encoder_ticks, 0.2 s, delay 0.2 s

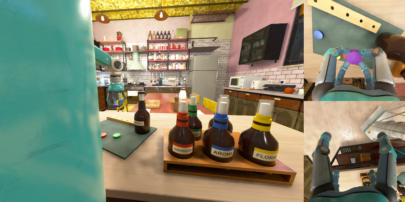R joints 81 87 -49 133 116 -99 -21, 306 -297 304, 0 0 -100, 0 100 0, 126, tips 0 -73 123, 72 0 123, 0 72 123, -72 0 123. L joints 75 122 -101 99 -72 66 -8, 246 664 158, 0 1 -100, 99 11 0, 30, tips 0 21 121, 22 0 121, 0 -22 122, -22 0 121. Torso joints 447. Base. Head 59 12. Camera 124 80 295, 51 84 -20, 86 -52 0
2964,3037,1492,3558,3372,922,1803,126,0,-73,123,72,0,123,0,72,123,-72,0,123,2902,3441,900,3177,1233,2800,1960,30,0,21,121,22,0,121,0,-22,122,-22,0,121,447,0,0,2048,2718,2179

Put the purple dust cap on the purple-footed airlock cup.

2964,3037,1492,3558,3372,922,1803,126,0,-73,123,72,0,123,0,72,123,-72,0,123,2954,3477,1064,3153,1244,3023,1975,15,0,-8,102,-18,0,89,0,19,89,18,0,89,447,0,0,2048,2718,2180
